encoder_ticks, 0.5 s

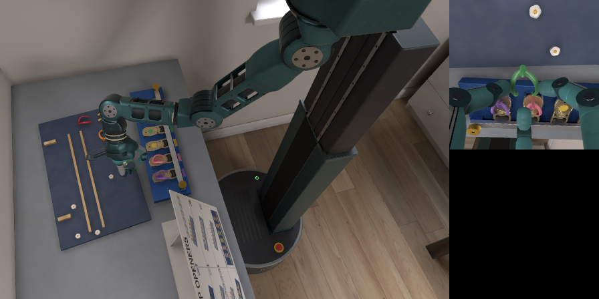R joints 16 29 63 36 -95 102, 506 -68 97, -18 -2 -98, -39 -92 9, 34, tips 0 -27 153, 24 14 152, -19 11 151. Torso joints 804. Base. Camera 418 488 1135, -19 -46 -87, -97 24 9
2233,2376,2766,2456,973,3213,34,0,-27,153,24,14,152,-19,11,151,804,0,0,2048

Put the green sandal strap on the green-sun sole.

2407,2348,2800,2436,885,3098,20,0,-22,151,18,11,150,-19,11,151,804,0,0,2048
